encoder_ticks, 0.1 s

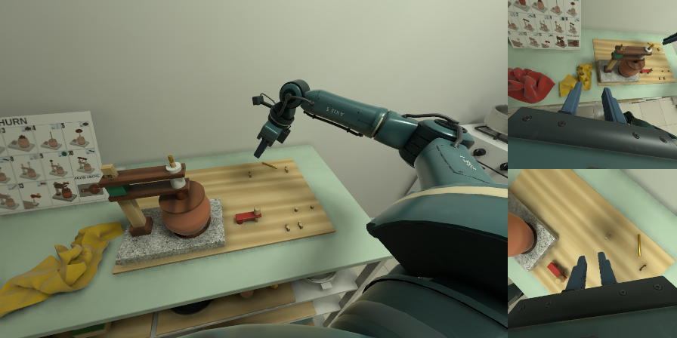R joints 72 65 -66 92 -91 74 -10, 539 -345 168, 33 26 -91, 56 -83 -4, 22. L joints 67 78 -23 124 -77 85 12, 400 279 390, 57 -41 -71, -58 -81 0, 36. Torso joints 440. Base. Head -32 39. Camera 102 -46 520, 66 -42 -63, -53 -84 0
2868,2792,1298,3090,1014,2890,1933,22,2810,2940,1784,3456,1172,3015,2187,36,440,0,0,2048,1680,2488

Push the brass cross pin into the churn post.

2856,2764,1282,2975,995,2905,1878,22,2810,2940,1784,3456,1172,3015,2187,36,440,0,0,2048,1680,2488
